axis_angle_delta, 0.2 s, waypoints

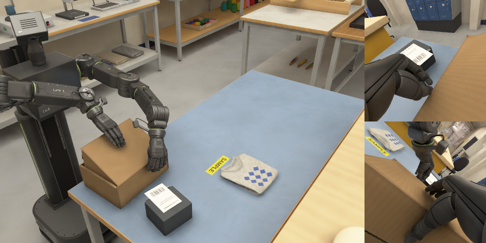R 538 -11 157, 20 1 -98, 98 2 20, 81, tips 12 -12 102, 18 88 105, 3 90 105, -10 90 102, -24 88 86. L 704 6 97, -17 -30 -94, -87 49 0, 1, tips 12 -34 104, 18 -47 106, 3 -48 105, -11 -47 102, -23 -49 91. Base. Camera 1403 -579 882, -56 62 -55, 76 65 -4

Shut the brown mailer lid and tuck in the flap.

right position: 0.3 0.0 0.0; rotation: 0.05 1.00 -0.03 0.5; gripper: 7.3; thumb: 0.1 0.8 0.3; index: 0.0 0.1 0.0; middle: 0.0 -0.1 0.0; ring: 0.0 0.0 0.0; little: 0.0 0.0 0.0
left position: 0.0 0.0 -0.1; gripper: 0.4; thumb: 0.1 0.4 0.1; index: 0.0 0.0 -0.1; middle: 0.0 0.0 0.0; ring: 0.0 0.0 0.0; little: 0.0 0.0 0.0
base: 0.0 0.0 0.0
